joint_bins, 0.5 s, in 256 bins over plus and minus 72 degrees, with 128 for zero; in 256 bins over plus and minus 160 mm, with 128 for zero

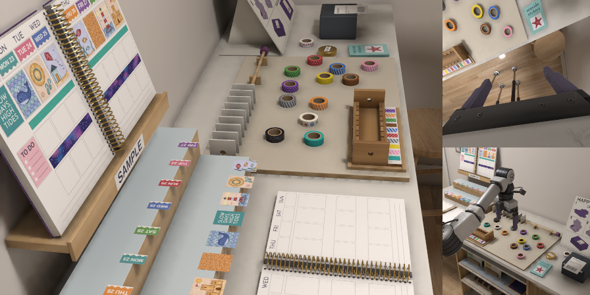R joints 99 92 -66 115 -78 111 -161, 543 -285 285, 0 0 -100, 0 -100 0, 110. Torso joints 648. Camera 464 1111 647, 35 -77 -53, -93 -37 -8

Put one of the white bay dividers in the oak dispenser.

128 128 128 128 128 128 128 255 128
